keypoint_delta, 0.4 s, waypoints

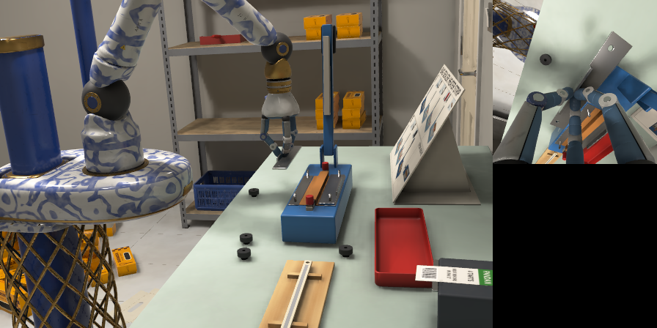R 62 380 1401, 0 100 -1, 97 0 -26, 0, tips 0 -11 146, 6 3 145, -4 3 145. Base. Camera 1367, -2 28 96, 100 7 0

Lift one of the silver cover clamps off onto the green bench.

R492509593484500506517500497t500520488i477487482m523486482 B500501500
